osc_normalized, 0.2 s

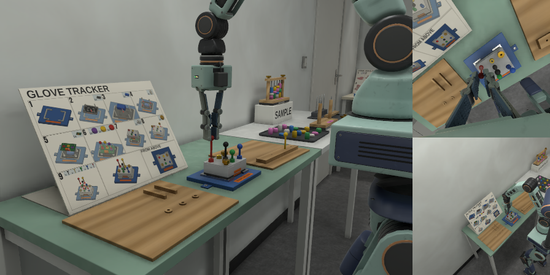R 449 26 955, 0 0 -100, -36 -93 0, 14. Base. Camera -53 812 1147, 54 -82 -22, -83 -55 1

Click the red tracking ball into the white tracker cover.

[-0.001, -0.001, -0.027, 0.009, 0.007, -0.001, 0.90, 0.000, 0.000, 0.000]
